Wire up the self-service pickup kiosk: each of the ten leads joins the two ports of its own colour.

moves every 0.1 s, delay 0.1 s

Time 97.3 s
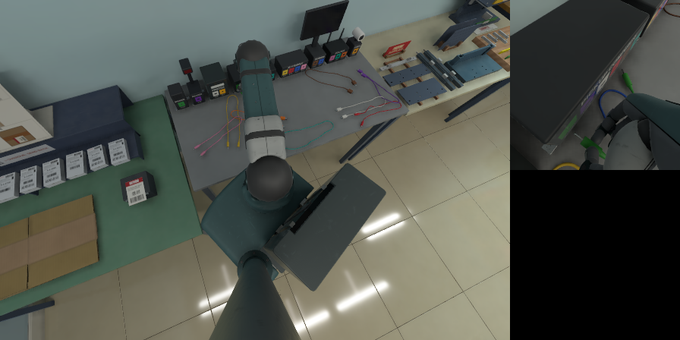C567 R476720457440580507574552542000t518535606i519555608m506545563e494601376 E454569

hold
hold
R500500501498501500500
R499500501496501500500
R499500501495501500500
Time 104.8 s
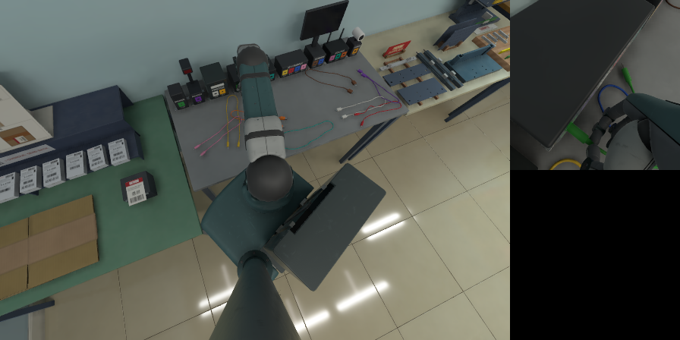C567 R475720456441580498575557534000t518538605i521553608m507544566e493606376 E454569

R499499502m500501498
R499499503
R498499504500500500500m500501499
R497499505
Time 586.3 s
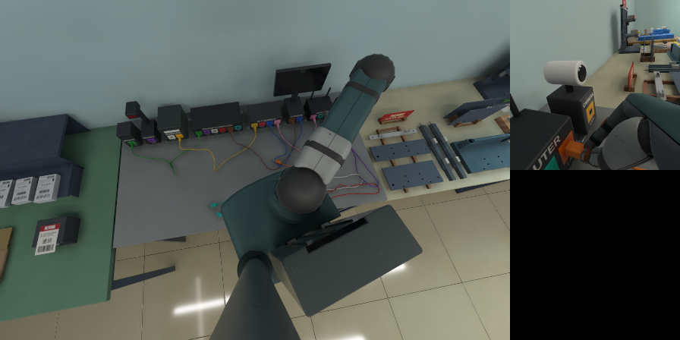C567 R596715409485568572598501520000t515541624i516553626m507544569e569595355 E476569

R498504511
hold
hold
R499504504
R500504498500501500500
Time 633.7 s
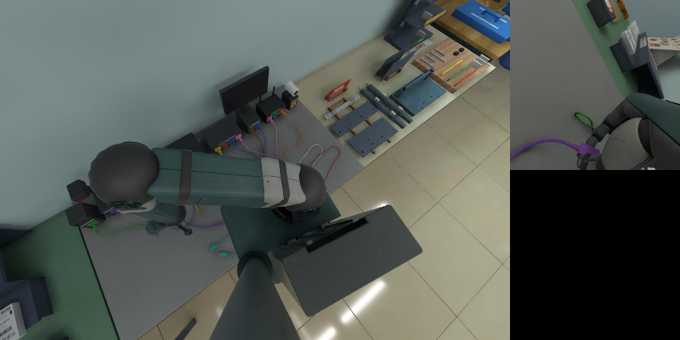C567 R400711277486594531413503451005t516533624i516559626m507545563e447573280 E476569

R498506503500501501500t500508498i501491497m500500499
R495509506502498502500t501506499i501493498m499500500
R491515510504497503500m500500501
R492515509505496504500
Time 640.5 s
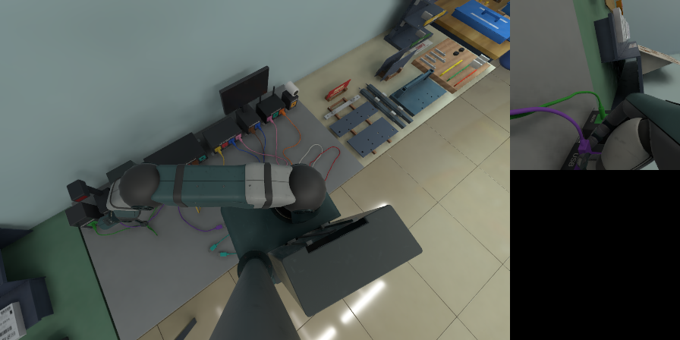C567 R344715286461581544421494440003t516533624i516559626m507545563e438601284 E476569

Rt502518494i503481493
Rt502521492i503478491
R500500502t502524491i503475489
R500500502t502527488i503472486
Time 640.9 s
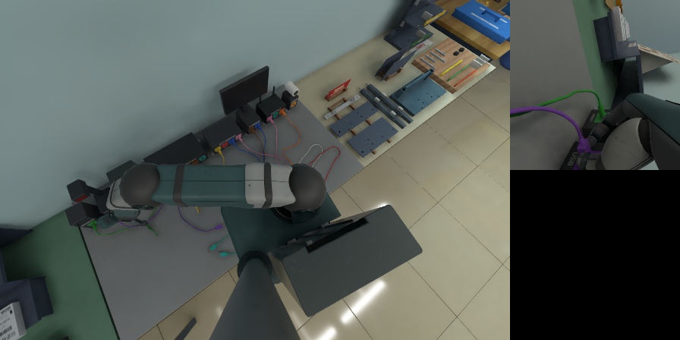C567 R343715286461581544420494440003t517534624i518559626m507545563e438601284 E476569

Rt503531486i504468483
R499500502
R499500503
R499501503
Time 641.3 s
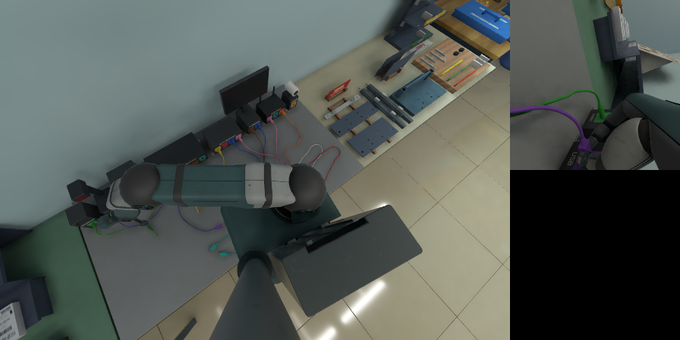C567 R343715286461581544420494440002t517534624i516559626m507545563e438601284 E476569

R499501504
R498501505
R497500506500501500500
R497500506
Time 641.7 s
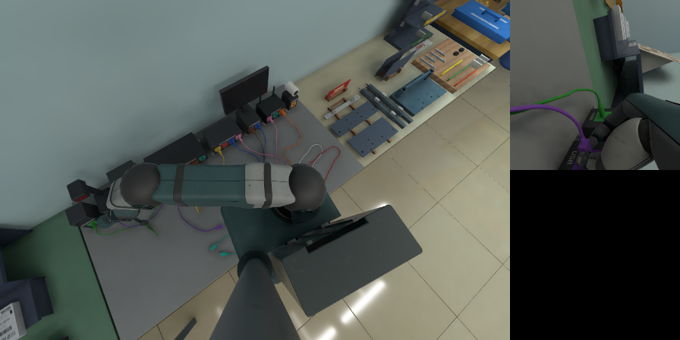C567 R343715287461581544420494440002t517534624i516559626m507545563e438601284 E476569

R497501506
R497501506
R497500506
R497500506
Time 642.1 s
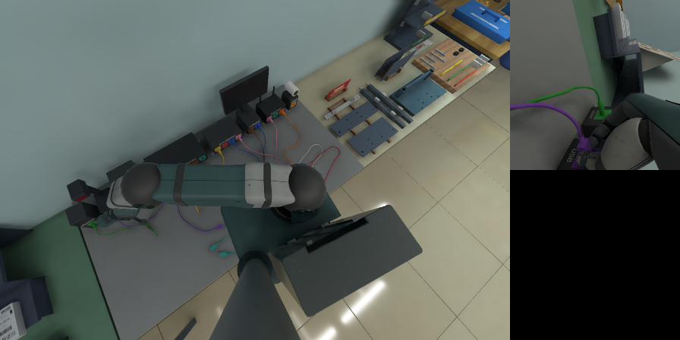C567 R342715288461581544420494440002t518535624i516559626m507545563e437602285 E476569

Rt500530486
hold
hold
R500500502
R501500499t499523491i505475489
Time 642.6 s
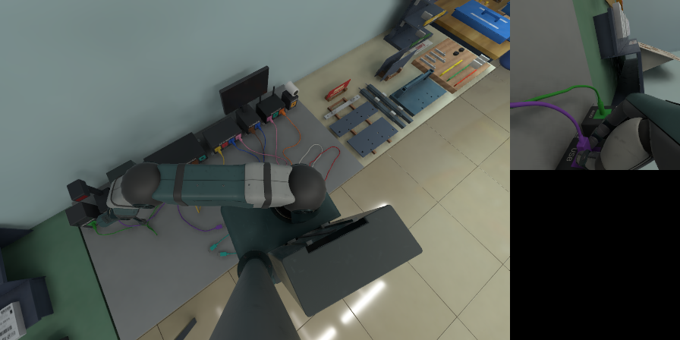C567 R342715288461581544420494441002t519535624i516559626m507545563e437602285 E476569

R501500500t500508497i502491497
R500500501t501499500i500501500
Rt501497500i500503500
R500500501t500495500i499504500
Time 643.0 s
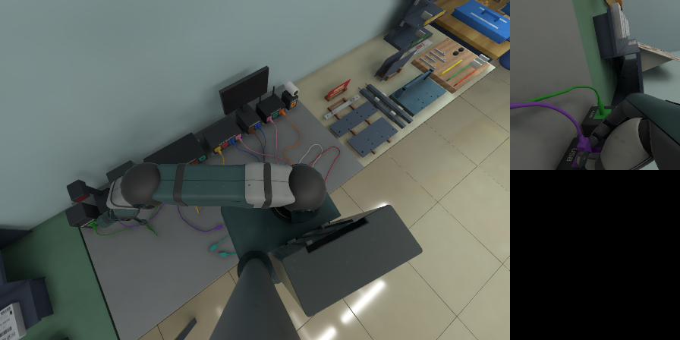C567 R342715287461581544420494440005t519533624i516561626m507545563e438602284 E476569

R501497499500500500500t498493500i499506499m500499505
R503494497t498496500
R505492495500499500500t498498501i500502500m500499508
R506490494t498500501
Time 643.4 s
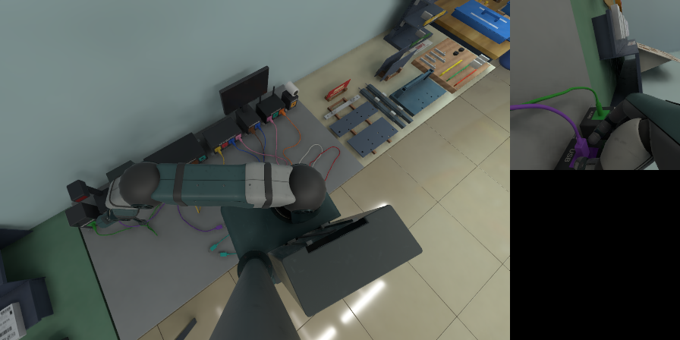C567 R343714287461581544420494440013t517527624i515567625m507544567e438600284 E476569

R507487492500499500500i500499500m499501504
R508484490500498500500m499500502
R508483490m500500502
R508485490500498500500m500500502
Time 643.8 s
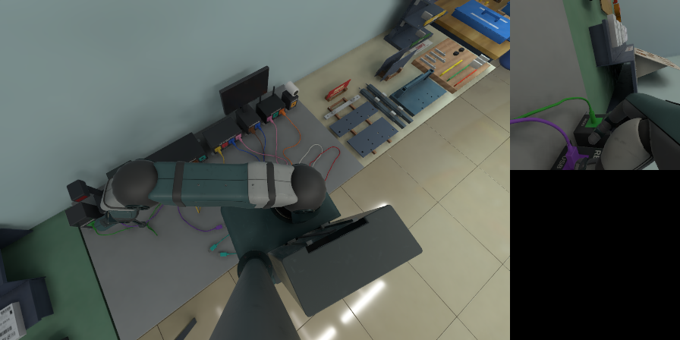C567 R346708283460581543421494438013t516527625i515566626m506543572e439594283 E476569

R508488491
R507490493
R504493496500499500500m500500501
hold
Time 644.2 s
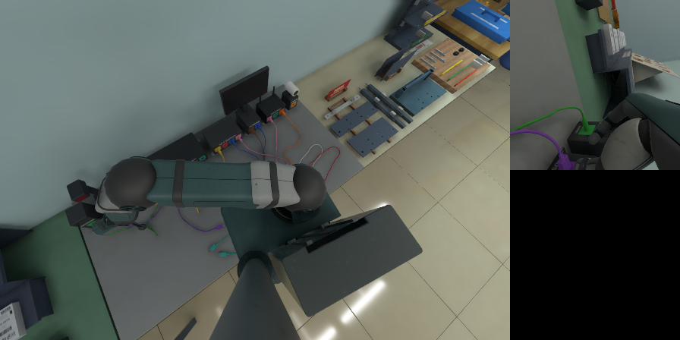C567 R349703280459581542423494437013t515527625i515566625m506543574e441588281 E476569

hold
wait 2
B500500499
B496500495
B488500487
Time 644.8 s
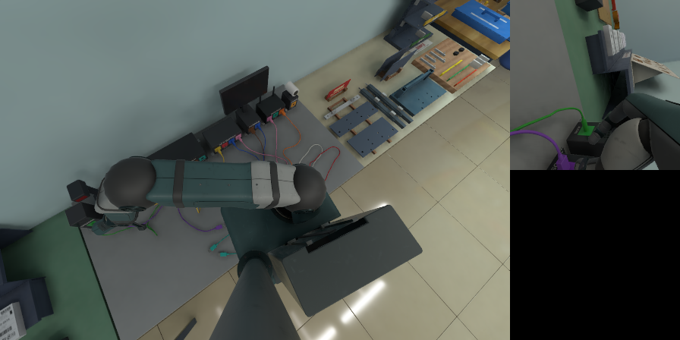C567 R349703280459581542423494437013t515527625i515566625m506543574e441587281 E476569

B478500477
R501499499 B470501468
R501499500 B462501460
B454502452
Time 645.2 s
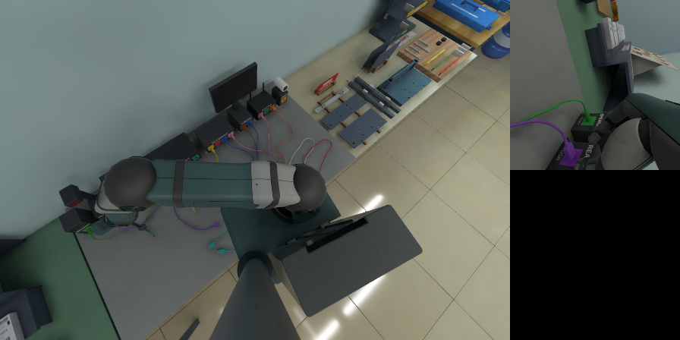C567 R349703280459581542423494437013t515527625i515566625m506543574e440587281 E476569

R500500501500500500500 B447503445
B441503437
B436504434
B432504428
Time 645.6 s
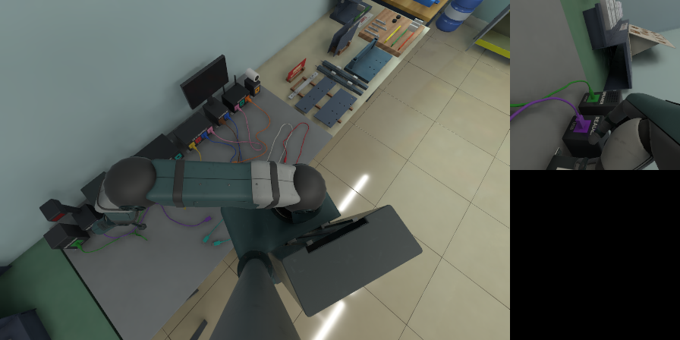C567 R349703280459581543423494437013t515527625i515566625m506543574e441587281 E476569

B429505424
B427505422
R500500501 B425506421
B425506421
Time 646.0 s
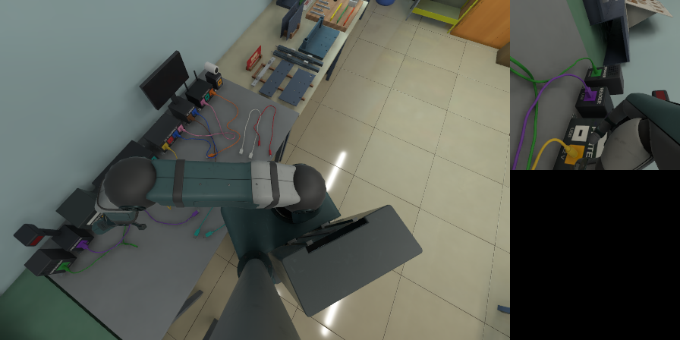C567 R349703280459581543423494437013t515527625i515566625m506543574e440587281 E476569

B427506423
B430505427
B433505431
R500500500 B437504435
